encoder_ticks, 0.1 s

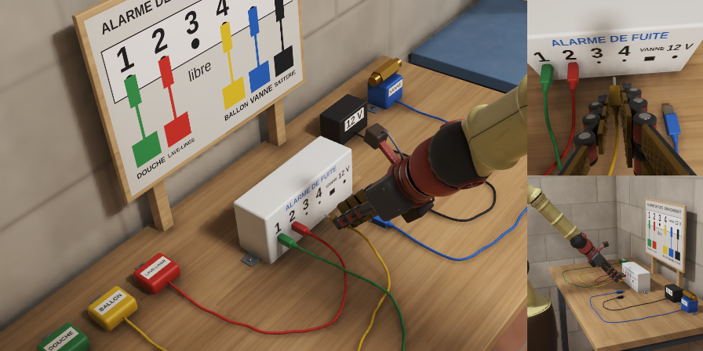R joints 5 -31 52 118 115 2 63, 522 -32 64, 67 -3 -75, -4 -100 0, 12. Torso joints 88. Camera 24 617 803, 57 -54 -62, -74 -67 -9
2102,1696,2635,3393,3356,2069,2764,12,88

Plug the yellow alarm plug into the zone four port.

2142,1763,2577,3402,3323,2116,2751,0,88
